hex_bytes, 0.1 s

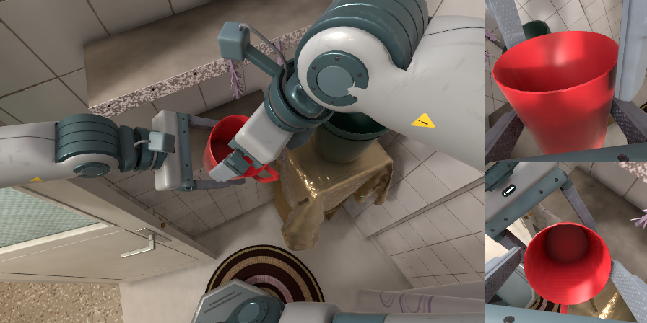R -39 328 222, -43 86 28, 57 1 82, 128. L -60 401 248, 67 68 31, 9 35 -93, 104. Camera 824, -9 86 50, 99 10 0

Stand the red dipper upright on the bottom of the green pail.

8047FE8138097FF7F5066800800800800800800359
